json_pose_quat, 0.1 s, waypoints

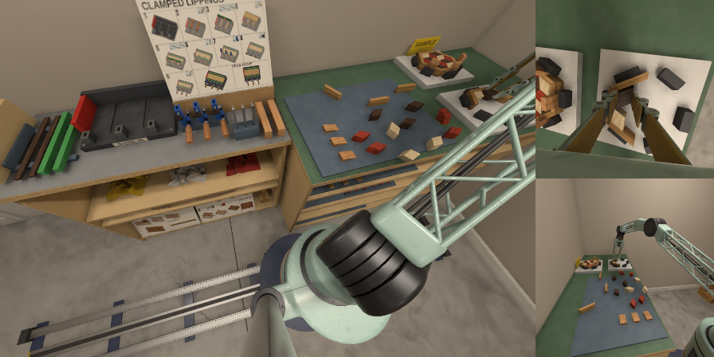R 490 -975 80, 19 0 -98, -98 0 -19, 35. Base. Head -15 61. Camera 43 194 574, 47 -12 -87, -25 -97 0
{"arm": {"position": [0.490, -0.975, 0.080], "rotation": [0.067, -0.704, 0.704, -0.067], "gripper": 0.035}, "base": [0.000, 0.000, 0.000], "head": [-0.256, 1.062]}

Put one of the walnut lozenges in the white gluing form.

{"arm": {"position": [0.494, -0.975, 0.078], "rotation": [0.068, -0.705, 0.703, -0.066], "gripper": 0.030}}
